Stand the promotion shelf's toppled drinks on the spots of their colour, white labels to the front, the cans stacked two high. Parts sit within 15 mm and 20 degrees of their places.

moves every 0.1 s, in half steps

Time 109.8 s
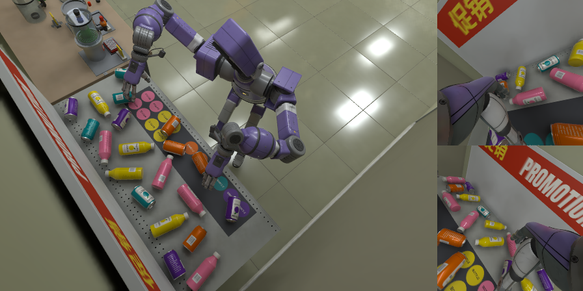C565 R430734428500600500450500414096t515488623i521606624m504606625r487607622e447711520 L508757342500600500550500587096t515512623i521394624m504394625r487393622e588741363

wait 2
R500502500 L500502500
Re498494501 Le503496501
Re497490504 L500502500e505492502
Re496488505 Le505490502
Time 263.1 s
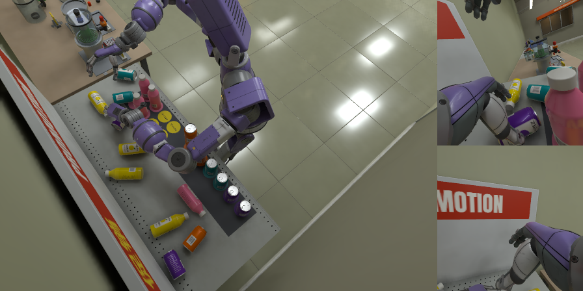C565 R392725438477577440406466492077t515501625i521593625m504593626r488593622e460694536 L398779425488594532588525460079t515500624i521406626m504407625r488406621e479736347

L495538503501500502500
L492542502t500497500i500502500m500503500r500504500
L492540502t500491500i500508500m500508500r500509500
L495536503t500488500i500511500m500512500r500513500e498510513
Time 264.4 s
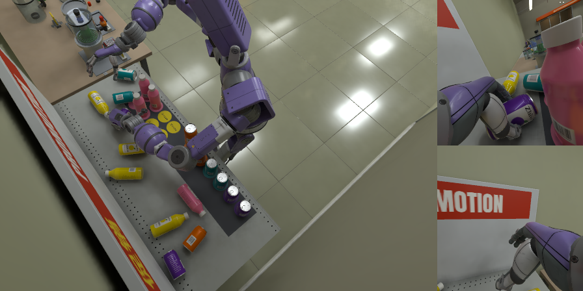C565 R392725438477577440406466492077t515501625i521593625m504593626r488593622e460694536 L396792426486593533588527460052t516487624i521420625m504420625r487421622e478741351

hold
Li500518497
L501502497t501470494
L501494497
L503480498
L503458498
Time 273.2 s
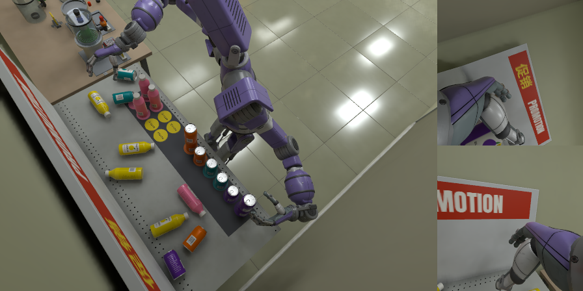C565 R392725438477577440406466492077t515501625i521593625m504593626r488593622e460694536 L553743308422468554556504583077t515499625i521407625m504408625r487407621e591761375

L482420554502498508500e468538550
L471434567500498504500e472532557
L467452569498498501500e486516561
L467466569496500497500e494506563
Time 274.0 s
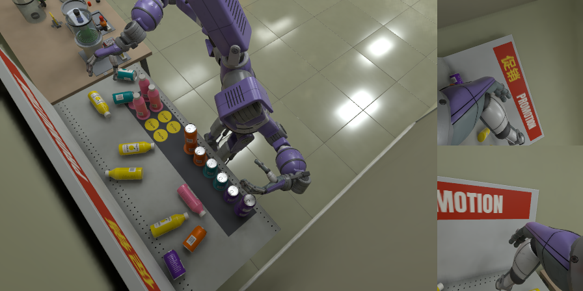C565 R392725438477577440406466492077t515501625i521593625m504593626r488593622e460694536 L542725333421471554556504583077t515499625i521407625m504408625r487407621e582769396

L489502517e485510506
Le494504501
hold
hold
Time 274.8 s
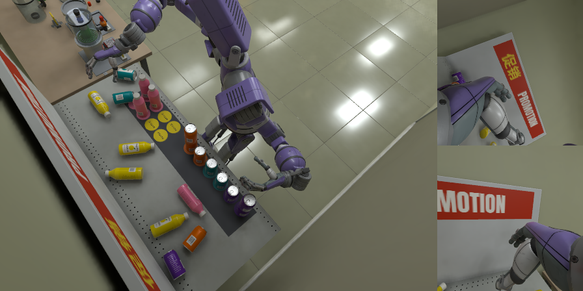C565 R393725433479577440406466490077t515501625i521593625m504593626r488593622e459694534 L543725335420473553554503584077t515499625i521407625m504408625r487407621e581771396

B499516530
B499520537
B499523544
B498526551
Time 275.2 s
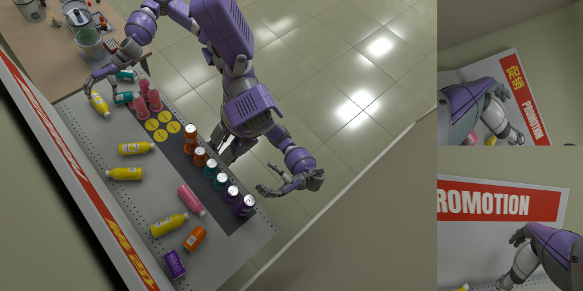C565 R396725411485577438408466480077t515501625i521593625m504593626r488593622e451694517 L556725329415473544546503589077t515499625i521407625m504408625r487407621e587771394

B498529556
B498532563
B497533566
B497535568
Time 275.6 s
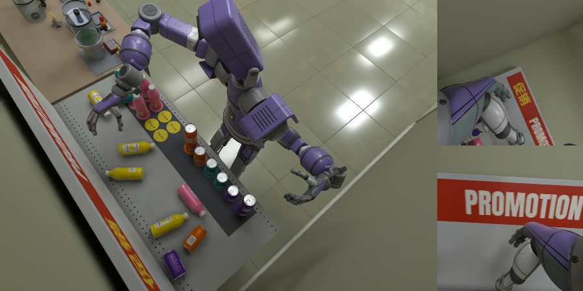C565 R407725373497577436413466463077t515501625i521593625m504593626r488593622e442694488 L580725322408473528528502596077t515499625i521407625m504408625r487407621e599771392

B497537570
B497537572
B497537572
B497537573
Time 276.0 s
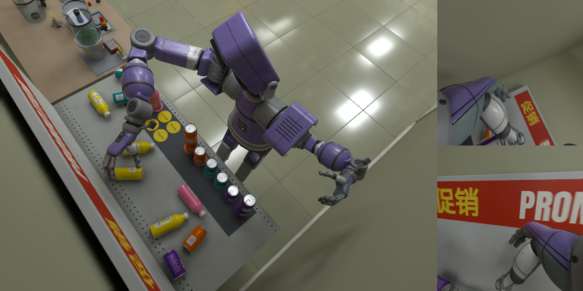C565 R429725333511577437423466445077t515501625i521593625m504593626r488593622e438694452 L609725320404473507507502600077t515499625i521407625m504408625r487407621e612771393

B497536569
B497534565
B498532562
B498528556
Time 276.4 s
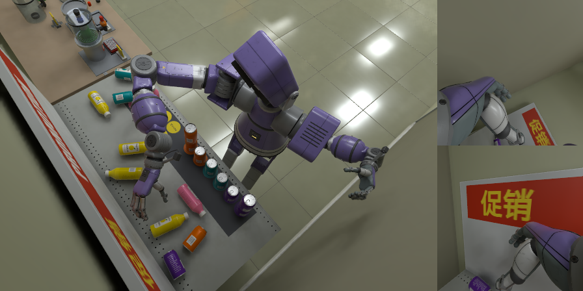C565 R461725297524577441438466430077t515501625i521593625m504593626r488593622e442694419 L639725325405473485484502599077t515499625i521407625m504408625r487407621e624771396

B498525550
B499522544
B499519537
B499515529
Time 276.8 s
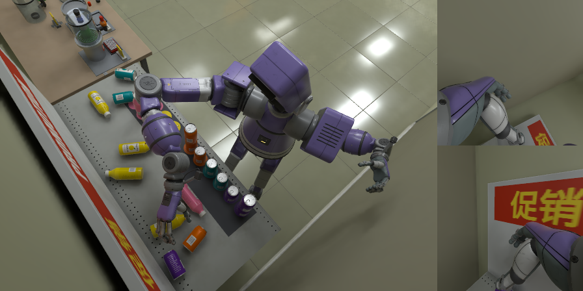C565 R482725281532577445447466422077t515501625i521593625m504593626r488593622e448694397 L655725331407473473472502596077t515499625i521407625m504408625r487407621e632771400

B500511521
B500506512
hold
hold
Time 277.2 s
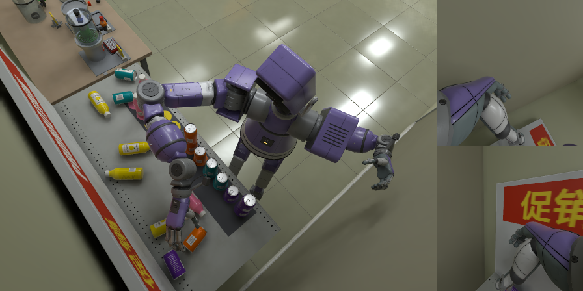C565 R487725277533577446449466421077t515501625i521593625m504593626r488593622e451694391 L658725333408473471469502595077t515499625i521407625m504408625r487407621e634771401

hold
hold
hold
R498516497501502506500t500502500i500496500m500496500r500496500
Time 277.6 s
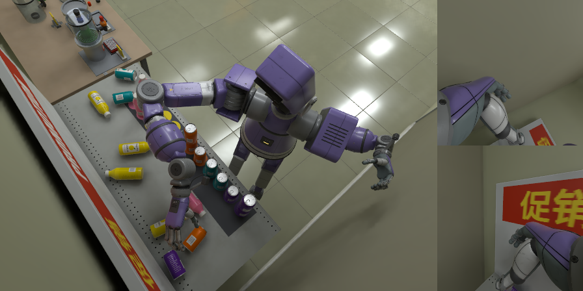C565 R487725277533577446449466421077t515501625i521593625m504593626r488593622e450694391 L658725332408473471469502595077t515499625i521407625m504408625r487407621e634771401

R496534493501506513500t500503500i500495500
R492554486501510518500t500504500
R491570480502514520500t500502500
R490586474503522521500t500510500i500494500m500497499e513536445
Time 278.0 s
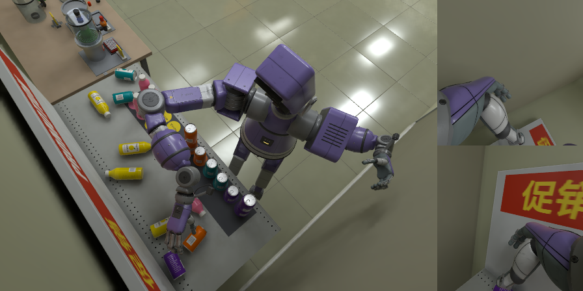C565 R484739274517582445447460425069t515504625i521588625m504589626r488589622e451699385 L658725333408473471469502595077t515499625i521407625m504408625r487407621e634771401

R488590470502528520500t500500499i500499500m500499500e519536435
R488590470504530516500t500507500i500497500m500498500e526538428
R487586468510532513500t500496500i500503500m500501500
R489574467512532509500
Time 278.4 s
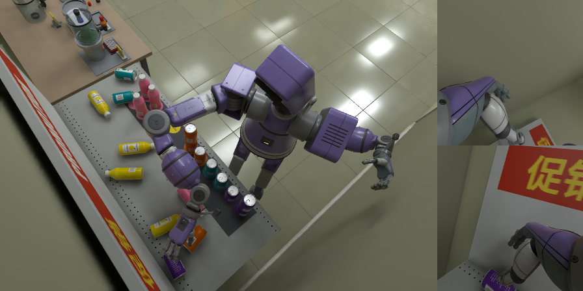C565 R481756268497585447438457435062t515509625i521585625m504587625r488589622e456707370 L658725333408473471469503595077t515499625i521407625m504408625r487407621e634771401

R490570469513532507500t500496500
R489562472515530506500e545524436
R489550476514526504500e543516446
R490542478513522502500
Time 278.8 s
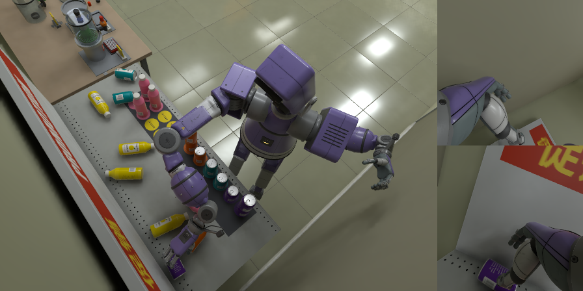C565 R478771261482590459425461447068t515505625i521588625m504588625r488589622e465713356 L658725332408473471469503595077t515499625i521407625m504408625r487407621e634771401

R490540483512518500500
R489538485510512501500
R490534490507508501500
R494518494
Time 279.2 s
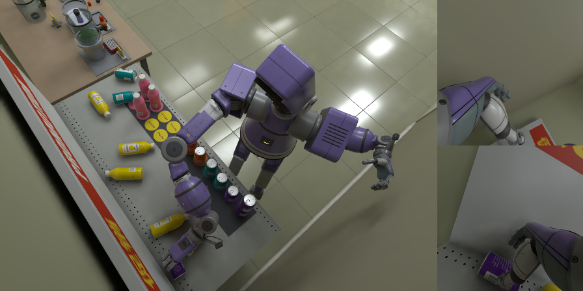C565 R475778259479592467420464451068t515505625i521588625m504588625r488589622e472718350 L658725332408473471469502595077t515499625i521407625m504408625r487407621e634771401

hold
hold
R497512499
R494526497
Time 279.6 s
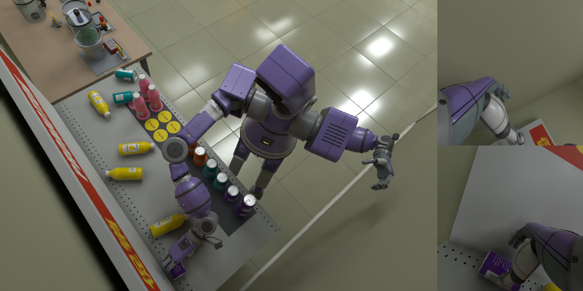C565 R475780259479592467420464451068t515505625i521588625m504588625r488589622e472718350 L658725333408473471469502595077t515499625i521407625m504408625r487407621e634771401

R491538496e509516495
R488540495e510516494
R490540494
R493536495t500502500i500497500m500497500r500497500
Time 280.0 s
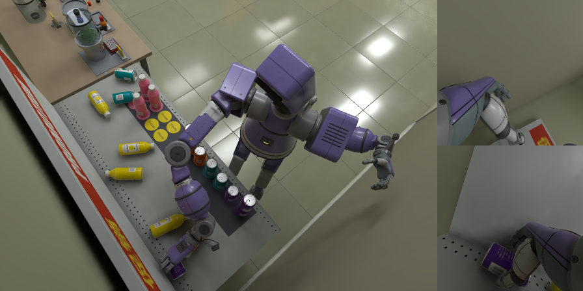C565 R473788257479592467420464451068t515505625i521588625m504588625r488589622e474722349 L658725333408473471469502595077t515499625i521407625m504408625r487407621e634771401

R494528497t500508500i500492500m500492500r500492500
R496518497t500511500i500488500m500488500r500488500
R497512499t500511500i500488500m500488500r500488500
R499508498t500501500i499500500m500500501r500492500
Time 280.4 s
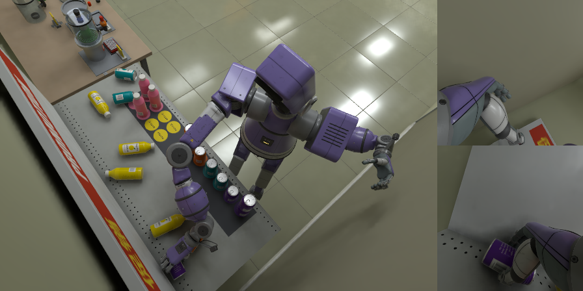C565 R472792257479592466421464451053t515511625i521579626m504579626r487579622e476725349 L658725333408473471469503595077t515499625i521407625m504408625r487407621e634771401

R500508500502500499500t500510499i499496499m500499499r500499500
Rt501523497i499490499m500497499r500498499
Rt501530494i500484498m500493498r500497499
Rm500492498
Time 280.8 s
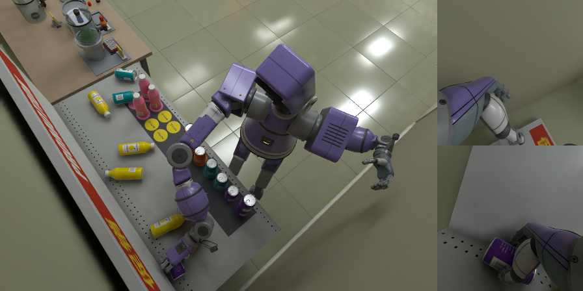C565 R472793257479592467420464451052t516514624i521581625m504580625r487580622e476726349 L658725333408473471469502595077t515499625i521407625m504408625r487407621e634771401

Rt501529494i500481497m500490498
Rt500529494
hold
R501502502
R503492501
R504478503
R504458503
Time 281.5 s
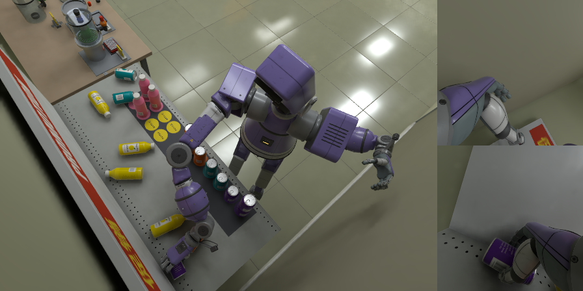C565 R472791257479592467420465451051t516513625i521580625m504580625r487579621e475725349 L658725332408473471469502595077t515499625i521407625m504408625r487407621e634771401

R505446504e486466503
R506442503e486462503
R506446503e488468502
R504468503
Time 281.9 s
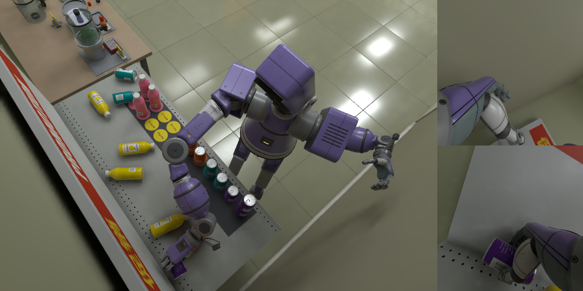C565 R473779258479592467420464451051t515513625i521580625m504580625r487579621e472718350 L658725332408473471469502595077t515499625i521407625m504408625r487407621e634771401

hold
R500498500
hold
R501496502
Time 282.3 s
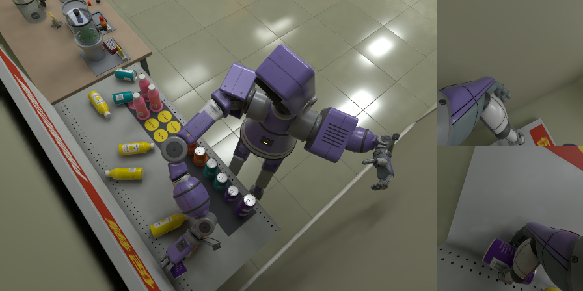C565 R473778258479592467420465451051t515513625i521580625m504580625r487579621e472717350 L658725332408473471469503595077t515499625i521407625m504408625r487407621e634771401

R504486507502494499500t499530493
R505476513502486499500
R509466520503476496500
R510466526503470498500
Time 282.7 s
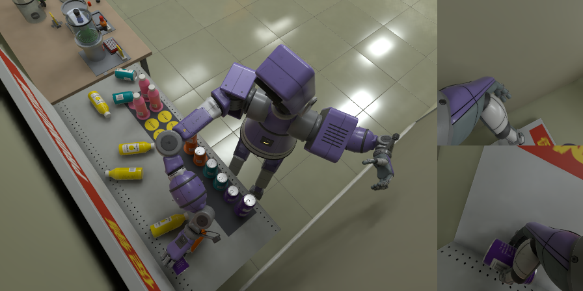C565 R475774260484593467425466443052t514513624i521579625m504580625r487580621e467714354 L658725332408473471469503595077t515499625i521407625m504408625r487407621e634771401

R513462532502466499500
R517464534502464499500e462468551
R516464532501462502500e465468552
R516466532499462503500e468474554
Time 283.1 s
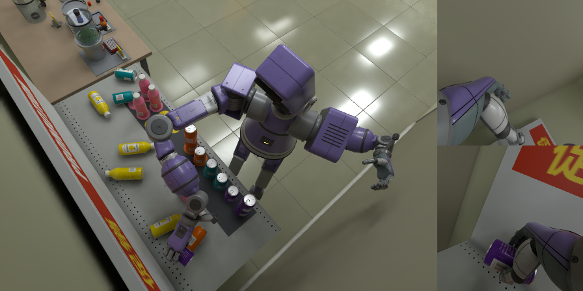C565 R479765268494593464447466422052t514513624i521579625m504580625r487580621e459707366 L658725332408473471469502595077t515499625i521407625m504408625r487407621e634771401

R517470534497462504500t502530493e473480554
R518468531496464505500e476480552
R518474531496464505500e479486548
R518476531496464505500e481488547
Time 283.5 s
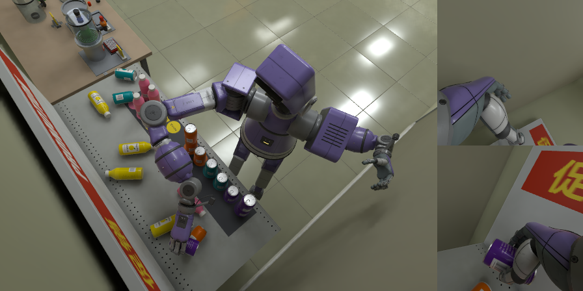C565 R483759275501592460471462412051t514513624i521579625m504580625r487580621e453704377 L658725332408473471469502595077t515499625i521407625m504408625r487407621e634771401

R517474530494464506500e483488548
R517476530491464505500e487490546
R517480530490466506500e489492543
R517482530490464508500
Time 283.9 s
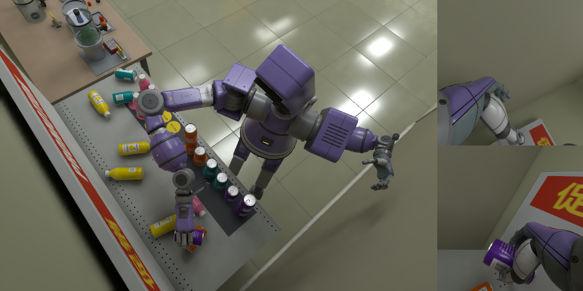C565 R487754281507589455498455411051t514513624i521579625m504580625r487580621e450702387 L658725332408473471469502595077t515499625i521407625m504408625r487407621e634771401

R516480528489464509500
R517482527488466507500
R516486528488466507500
R516484528486466508500
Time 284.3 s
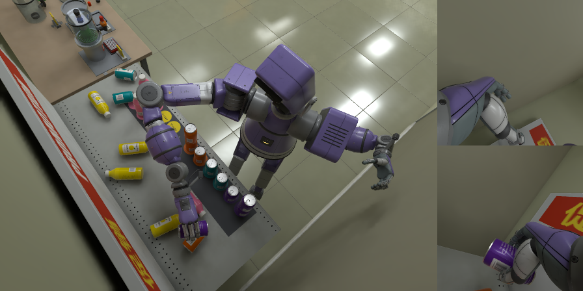C565 R491750287515585450524448418051t514513624i521579625m504580625r487580621e449700395 L658725332408473471469502595077t515499625i521407625m504408625r487407621e634771401

R517484527485466506500
R516488525485468506500
R514488524483468507500
R515490523483468507500
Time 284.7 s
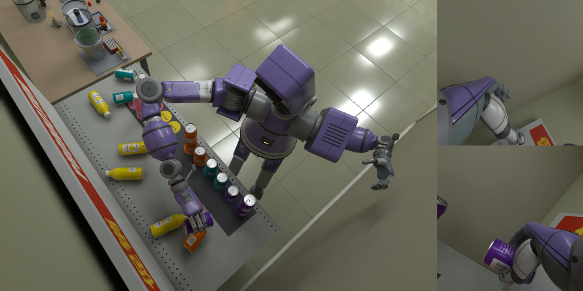C565 R495747292523580444546441434051t514513624i521579625m504580625r487580621e449701400 L658725332408473471469502595077t515499625i521407625m504408625r487407621e634771401

R515490523483468507500
R515490523483468507500t503530494
R515492523481468506500
R515492523481470506500
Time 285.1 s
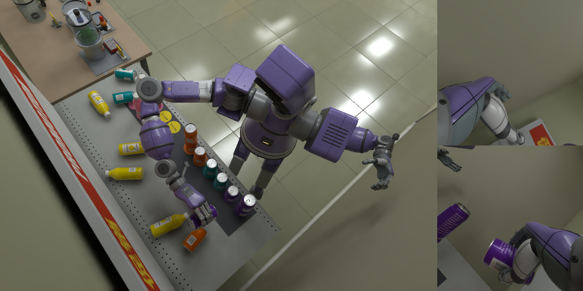C565 R499746297533573440563436456052t516513624i521579625m504579625r487579621e449703402 L658725332408473471469502595077t515499625i521407625m504408625r487407621e634771401

R514492522480470504500
R516492521480468504500
R516496521480468504500
R516494521480470504500t500531493i500483497
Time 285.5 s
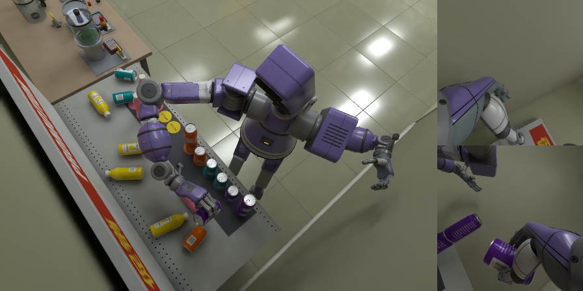C565 R503744301543566439572434480051t516513624i521579625m504579625r487579621e448705401 L658725332408473471469502595077t515499625i521407625m504408625r487407621e634771401

R514496522480470504500
R516496521478470505500
R515496519477470504500
R515498519479470503500
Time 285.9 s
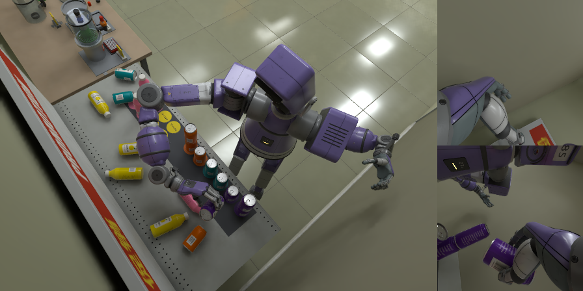C565 R507743307556557440576436511051t516513624i521579625m504579625r487579621e449707398 L658725332408473471469502595077t515499625i521407625m504408625r487407621e634771401

R514498517479470503500
R514498517479472503500
R515498519478472501500
R517500518478470501500
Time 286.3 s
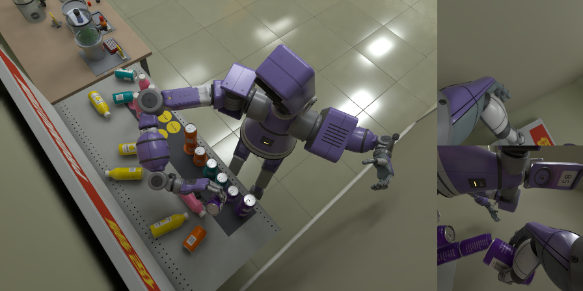C565 R511742311568548445572442538051t516513624i521579625m504579625r487579621e449709394 L658725333408473471469502595077t515499625i521407625m504408625r487407621e634771401

R517500518476470502500
R517500518475470500500
R516502516477472499500t499531493
R516502516478472501500
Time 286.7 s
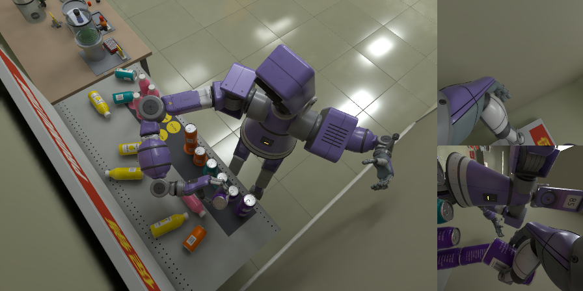C565 R514743314578540452562450560051t516513624i521579625m504579625r487579621e450711388 L658725332408473471469502595077t515499625i521407625m504408625r487407621e634771401

R519502517477470499500
R519504517477470499500
R518504515478472498500
R519504517478470498500
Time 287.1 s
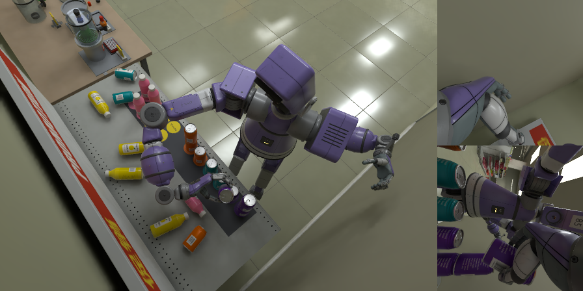C565 R519743319589531466544464582051t515513624i521579625m504579625r487579621e452712381 L658725332408473471469502595077t515499625i521407625m504408625r487407621e634771401

R519508517476470498500
R520508516476470498500
R519510514477472497500e514502467
R520512516479470496500
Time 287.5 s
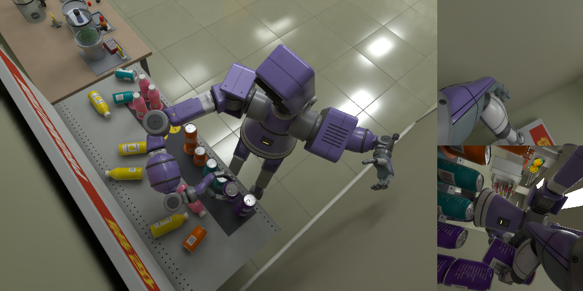C565 R524745323595524482523479595051t515513624i521579625m504579625r487579621e455714374 L658725332408473471469502595077t515499625i521407625m504408625r487407621e634771401

R520512516479472496500
R519514514479472496500
R518518513482474496500
R517522511485478497500
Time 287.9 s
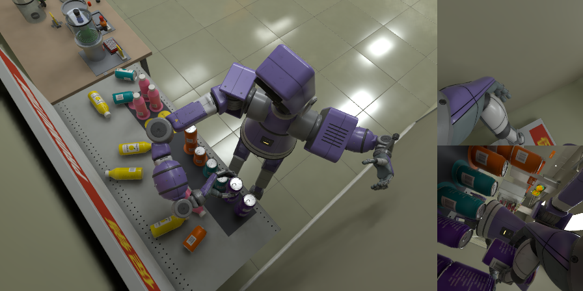C565 R528749327598520499503493600051t515513624i521579625m504579625r487579621e458716368 L658725332408473471469502595077t515499625i521407625m504408625r487407621e634771401

R515526510486480496500
R514530508489482497500
R510534506492488498500
R505538504495494498500
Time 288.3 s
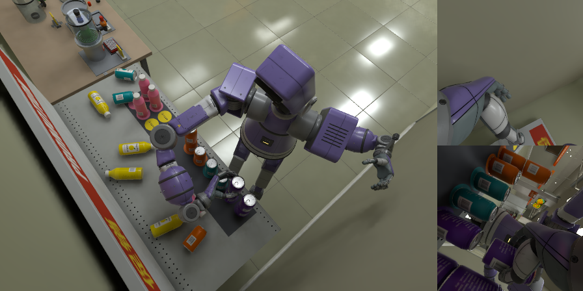C565 R531756329598518508491501600051t515513624i521579625m504579625r487579621e462720363 L658725332408473471469502595077t515499625i521407625m504408625r487407621e634771401

R501534502
R500526500
R500512500
hold
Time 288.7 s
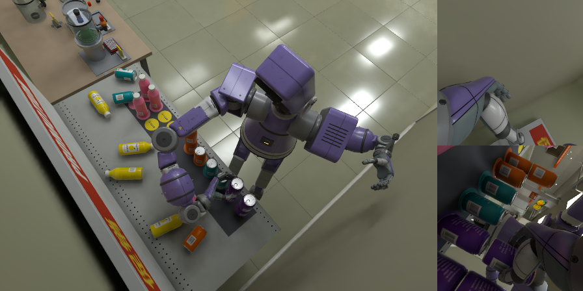C565 R531760329598518509491501600051t515513624i521579625m504579625r487579621e463723363 L658725332408473471469502595077t515499625i521407625m504408625r487407621e634771401

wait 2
R498502501
R497506499499502498500t498530493r501497500e500498500
R497508499
R498508501
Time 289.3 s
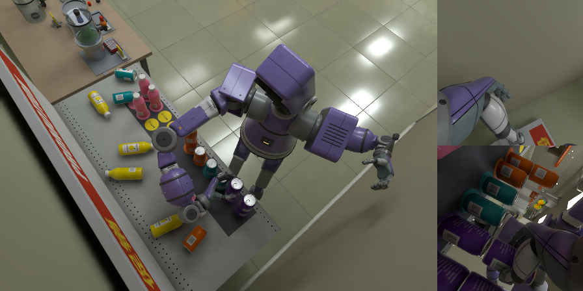C565 R530762329598517508492502600051t514513624i521579625m504579625r488580622e463723363 L658725333408473471469503595077t515499625i521407625m504408625r487407621e634771401

R498508501502500499500
R500506500
R500504500t501530494
R500504500t500523496i499487498m500493498r500497500
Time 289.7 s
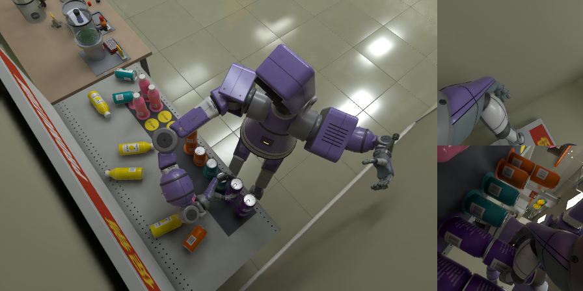C565 R530763329598517508492501600051t514513624i521579625m504579625r488580622e463724362 L658725332408473471469502595077t515499625i521407625m504408625r487407621e634771401

Rt500508500i500496500m500498500r500499500
R500502500500498500500t500499500i500501500m500501500r500501500
Ri501502500m500502500r500502500
Rt501499500i501502500m500502500r500503500
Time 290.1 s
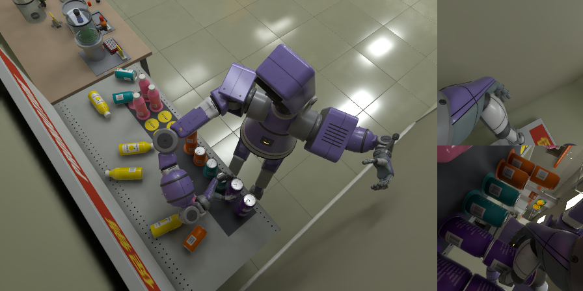C565 R530763329598517509491501600055t513510624i521580625m504580625r488580622e464724362 L658725332408473471469502595077t515499625i521407625m504408625r487407621e634771401

Rt500499500i500502500m500503500r500503500
R500500500t500495500i500505500m500505500r500505500
Rt501493500i499509500m500508500r500507500
Rt501495500i500506500m500505500
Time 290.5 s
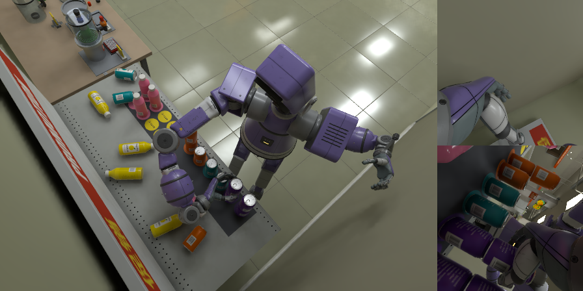C565 R530764329598517509491501600062t514507624i521585626m504585625r488585622e464724362 L658725333408473471469502595077t515499625i521407625m504408625r487407621e634771401

Rt501498500
R498498501t500498500i500502500m500503500r500504500 L497500499
R493492499t500497500i500503500m500504500r500504500 L483498489499504494500e498512480
R483482498i500503500 L462496478497510490500e495526455
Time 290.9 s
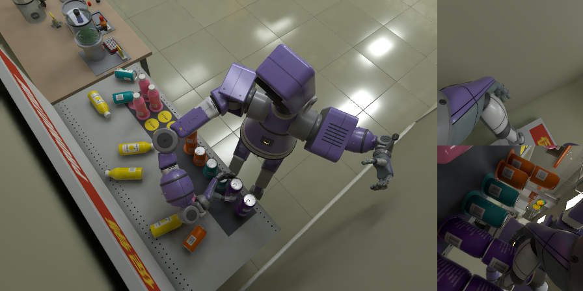C565 R530763329598517509491501600073t515502624i521591626m504591625r488592622e463724362 L657725332408474472470503595077t515499625i521407625m504408625r487407621e634772400

R470468496 L440498462493516483500e491536430
R464452497499500503500 L424502453490518478500e487532432
R477428504492498511500 L413506447488518475500e487522448
R499410514488496520500 L410512445487516473500e488514466
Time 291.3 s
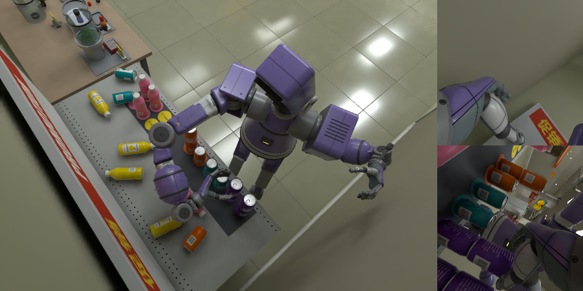C565 R524752329597521509491503599076t515501624i521592626m504592625r488593622e460716365 L640726323402487485484514598077t515499625i521407625m504408625r487407621e631778386

R524414523486496528500 L410516445486516471500e487514464
R542430529485494531500 L408522446485514469500e482516455
R548448528485494531500 L410524445482512469500
R547462527487496530500 L407526444482512469500
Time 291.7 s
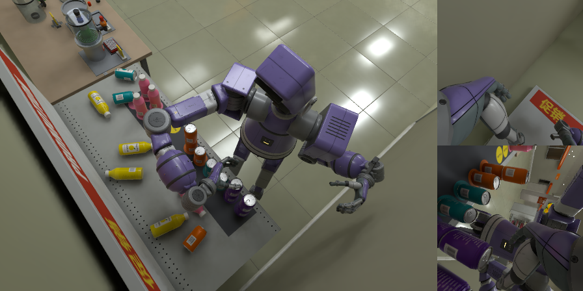C565 R531737335590544509485511598076t515501624i521592626m504592625r488593622e457702368 L620731312400508497499527596077t515499625i521407625m504408625r487407621e627782377

R542476522489496525500 L409528448482512469500
R538486520490496519500 L409530448482510467500e486506467
R529494516493498516500 L413528447482508467500e516498487
R520498512493498513500 L415528451480508468500e545492498
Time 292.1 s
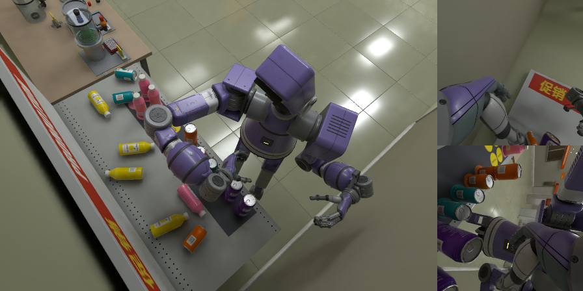C565 R538734338582557507481515597076t515501624i521592626m504592625r488593622e459694366 L603737302404529503514538592077t515499625i521407625m504408625r487407621e625783370

R513500507 L417528454482508467500e563488494
L419528453482506467500e567484476
R499500498500500500500 L419526453482504467500e541490454
L418526456483504466500e512496436
